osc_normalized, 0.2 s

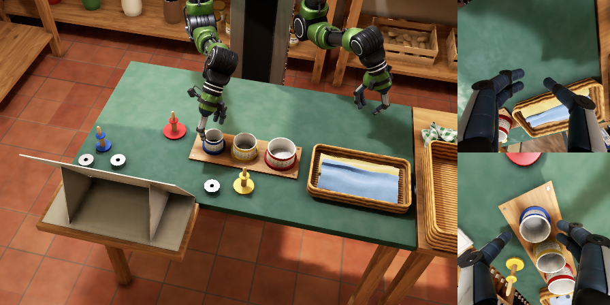R 537 -48 99, 0 0 -100, -95 31 0, 72, tips 0 -45 145, 12 44 147, -12 44 147. L 347 440 127, 0 0 -100, 50 86 0, 31, tips 0 25 145, 12 -23 146, -12 -23 147. Base. Camera 1524 223 1187, -63 -13 -76, -22 97 1

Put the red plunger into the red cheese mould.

[-0.034, -0.117, 0.077, 0.001, -0.002, -0.081, -0.15, 0.000, 0.000, 0.000, 0.000, 0.000, 0.000, 0.000, 0.000, 0.000, 0.000, 0.000, 0.000, 0.000, 0.000, 0.000, 0.51, 0.000, 0.000, 0.000, 0.000, 0.000, 0.000, 0.000, 0.000, 0.000, 0.000, 0.000, 0.000]
